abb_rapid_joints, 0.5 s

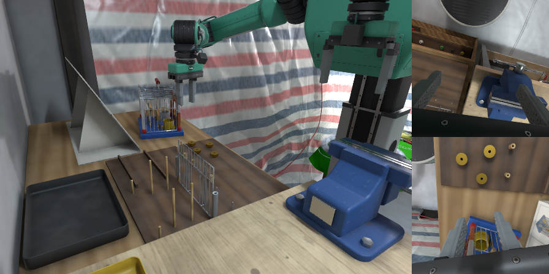R joints 41 68 -50 123 -108 93 -51, 454 -353 160, 0 0 -100, 99 16 0, 40. L joints 86 34 -81 142 -87 97 -72, 323 100 283, 0 0 -100, 0 100 0, 110. Torso joints 751. Base. Camera 911 373 387, -55 -74 -39, -81 59 2
T_ROB_R: MoveAbsJ [40.9,67.9,-50.0,122.6,-107.9,92.9,-51.3], vmax, fine, tool0;
T_ROB_R: g_MoveTo 40.3;
T_ROB_L: MoveAbsJ [85.5,33.9,-81.3,141.8,-87.5,96.8,-72.3], vmax, fine, tool0;
T_ROB_L: g_MoveTo 110.0;
Set_torso [751.1];
Set_base [0.0,0.0,0.0];

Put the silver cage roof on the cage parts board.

T_ROB_R: MoveAbsJ [41.2,79.9,-44.1,116.6,-98.1,91.2,-49.8], vmax, fine, tool0;
Set_base [-0.1,0.0,0.0];
